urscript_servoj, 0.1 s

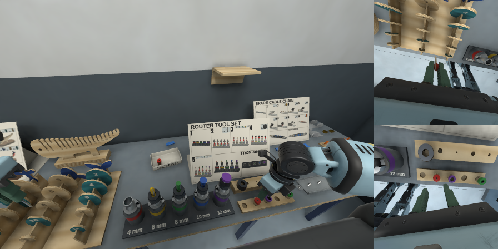R joints 98 83 -107 136 77 -77 -143, 279 -350 119, 1 1 -100, 30 -96 -1, 38. L joints 120 80 -98 124 99 -99 43, 329 387 274, 0 1 -100, -1 -100 -1, 10. Torso joints 513. Base. Head -10 36. Camera 104 -15 605, 80 -15 -58, -18 -98 0
servoj([1.7157, 1.4437, -1.8650, 2.3713, 1.3516, -1.3504, -2.4905]) # right
rq_move(167) # right
servoj([2.0867, 1.3985, -1.7142, 2.1610, 1.7348, -1.7230, 0.7579]) # left
rq_move(231) # left
set_torso([0.513])
set_base([0.000, 0.000, 0.0000])
set_head([-0.1794, 0.6197])

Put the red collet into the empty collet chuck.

servoj([1.7175, 1.3962, -2.0035, 2.3271, 1.2612, -1.2529, -2.4605]) # right
servoj([2.0857, 1.3985, -1.7151, 2.1603, 1.7346, -1.7221, 0.7569]) # left
rq_move(255) # left
